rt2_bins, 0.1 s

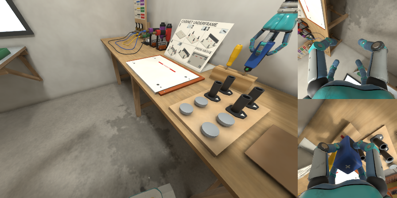R 476 -615 188, 0 -2 -100, -34 94 -2, 40, tips 0 -26 122, 27 0 123, 0 28 123, -27 0 123. L 443 301 368, 52 -24 -82, -83 10 -55, 70, tips 0 42 123, 41 0 123, 0 -42 123, -42 0 123. Base. Head -15 42. Camera 157 -22 323, 72 -19 -67, -26 -97 0

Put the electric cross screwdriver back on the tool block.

0 128 128 128 128 128 128 152 128 123 128 133 128 128 128 133 128 123 128 128 128 128 128 128 128 128 113 128 128 128 128 128 128 128 128 128 128 128 128 128 128 128 128 128
